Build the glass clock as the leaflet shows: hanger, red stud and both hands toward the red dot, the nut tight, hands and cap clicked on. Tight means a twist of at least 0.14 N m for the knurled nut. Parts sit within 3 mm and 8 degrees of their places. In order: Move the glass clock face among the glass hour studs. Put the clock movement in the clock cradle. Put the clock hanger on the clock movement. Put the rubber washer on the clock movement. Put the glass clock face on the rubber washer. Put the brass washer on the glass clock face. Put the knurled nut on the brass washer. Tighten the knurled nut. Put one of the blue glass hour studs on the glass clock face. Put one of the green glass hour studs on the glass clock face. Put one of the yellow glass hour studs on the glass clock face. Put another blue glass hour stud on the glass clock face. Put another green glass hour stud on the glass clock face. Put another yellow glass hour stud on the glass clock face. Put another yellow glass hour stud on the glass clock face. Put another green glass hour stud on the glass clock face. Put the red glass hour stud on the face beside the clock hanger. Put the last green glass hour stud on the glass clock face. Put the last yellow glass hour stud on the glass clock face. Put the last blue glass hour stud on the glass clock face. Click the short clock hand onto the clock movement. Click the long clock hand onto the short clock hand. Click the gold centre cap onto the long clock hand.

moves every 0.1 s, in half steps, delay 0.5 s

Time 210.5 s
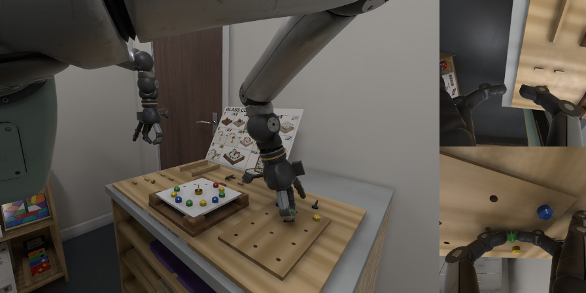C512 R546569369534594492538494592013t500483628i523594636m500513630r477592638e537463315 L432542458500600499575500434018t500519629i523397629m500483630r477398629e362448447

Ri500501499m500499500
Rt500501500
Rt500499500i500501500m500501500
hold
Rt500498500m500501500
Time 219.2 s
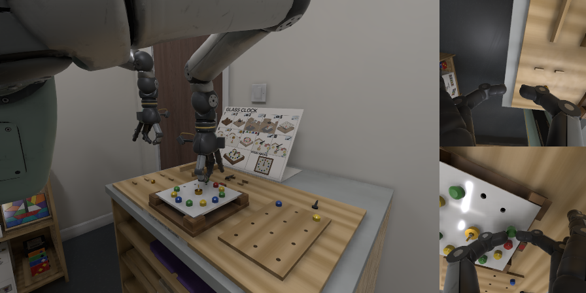C512 R491559402501600500529499596011t500484629i523587640m500512631r477590639e522460340 L432542458500600499575500434018t500519629i523397629m500483630r477398629e362448447

hold
hold
Rt500502499m500497498r500502498
Rt500501500m500499500r500501500
R499496497t500499500m500501500
R502494496
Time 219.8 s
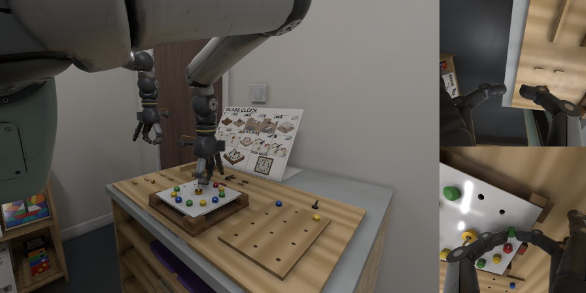C512 R491561402501600500529499596011t500484629i523587640m500512631r477590639e522461340 L433542458500600499575500434018t500519629i523397629m500483630r477398629e363448447

R512484490500498500500t500498500m500502500r500501500
R527474482500494500500t500496500i500506496m500505500r500505497
R561474464500484500500t500497500i500510493r500508494
R596482443500476500500t500499500i500511492r500506495e541478429
R615490433500474500500i500509493r500506495e545482415
R617496432500472500500i500506495r500506495e542494418
R614500434500472500500i500504497e534498423
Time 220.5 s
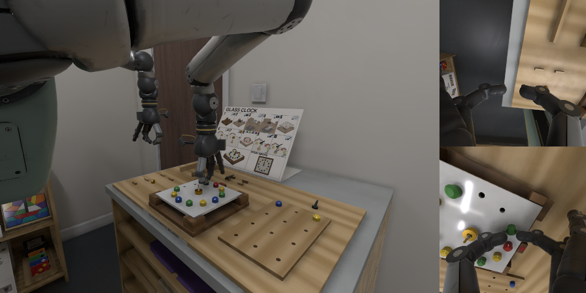C512 R492558402501600501528499596013t500482629i523587640m500513631r477591639e523459338 L432542459500600499575500434018t500519629i523397629m500483630r477398629e363448447

R617504432500472500500e528500427
R617508433500472500500i500501499e523502433
R614512434500472500500e517506444
R614520434500472500500e516516450
R600528441500476500500e518534460
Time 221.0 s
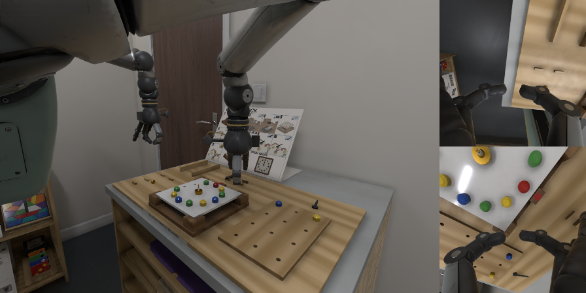C512 R520555387501600501506499600019t500481629i523601631m500517631r477601631e535456316 L433542458500600499575500434018t500519629i523397629m500483630r477398629e362448447

R572536456500482500500
R539536477501490498500
R513522491499496497500
hold
hold
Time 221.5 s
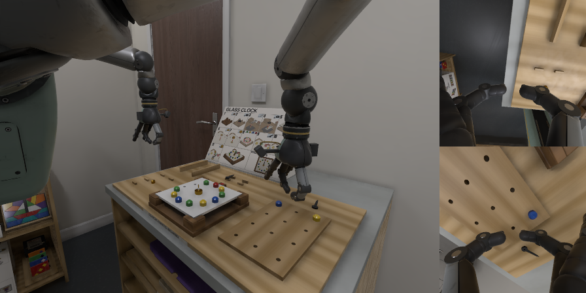C512 R551559370500600501480499598019t500481629i523602629m500517631r477602630e540459299 L433542458500600499575500434018t500519629i523397629m500483630r477398629e362448447

hold
R498508499t500502500m500497500
R499518497t500505500m500494500e504522504
R499516497t500505500e505524503
R501508498t500505499m500494499e504520500
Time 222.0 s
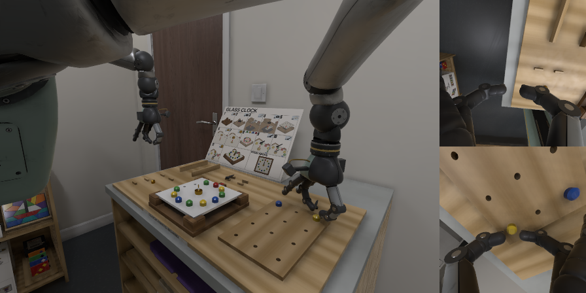C512 R559565365500600501473499596019t500481629i523602629m500517631r477602630e541462298 L433542458500600499575500434018t500519629i523397629m500483630r477398629e362448447

Rt500499500m500498499
R498502499t500501498i500498502m500495497r500499501
Rt500502498i500495505m500494496r500495504
R499500497i500494505r500493506
R499492497i500494505m500495498r500493505
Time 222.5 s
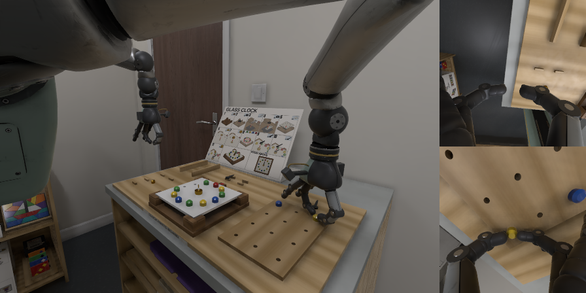C512 R559568365501600501473499596012t500484629i523602629m500513631r477602630e542466298 L433542458500600499575500434018t500519629i523397629m500483630r477398629e362448447

R496480498i500494505r500494505
R489464504i500493505r500494504
R475452510500498500500t500504498r500494504
R444450526500494500500i500497502r500498501e489468517
R412454541500492500500i500497502e485462535
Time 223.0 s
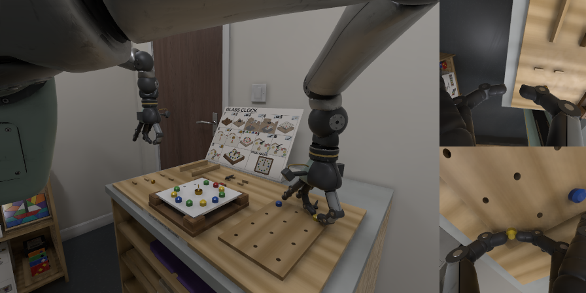C512 R559568365501600501473499596011t500483629i523597634m500512630r477596635e542466298 L433542458500600499575500434018t500519629i523397629m500483630r477398629e363448447

R394464550500490500500e483470547
R388474553500488500500e483482556
R386482552500488500500e479488563
R389488551500490500500e476492569
R386492552500490500500e471494575
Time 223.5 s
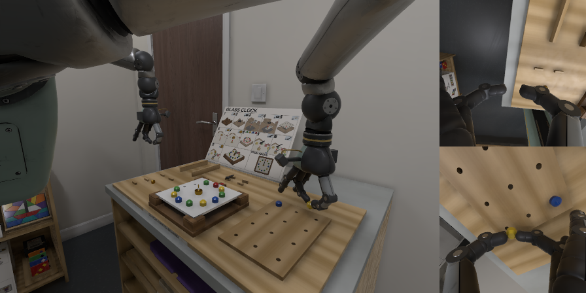C512 R551558369501600501471499596011t500483629i523590639m500512631r477586642e540459300 L433542458500600499575500434018t500519629i523397629m500483630r477398629e362448447

R383494553501490503500e467498579
R386500552501488503500e462502579
R386504552500488500500e455504585
R392510551500490500500e452510581
R399516545502490501500e450514576
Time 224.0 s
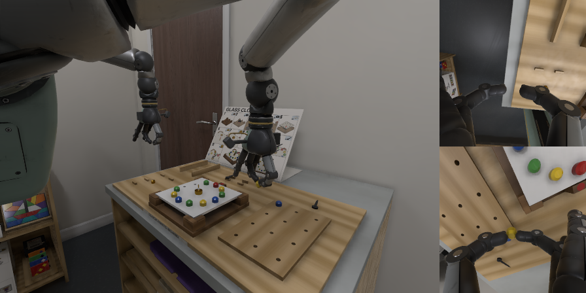C512 R517552386501600501460500592011t500483629i523588640m500512631r477586642e534455317 L433542458500600499575500434018t500519629i523397629m500483630r477398629e363448447

R431522530
R461522516502496501500
R484516505
hold
hold
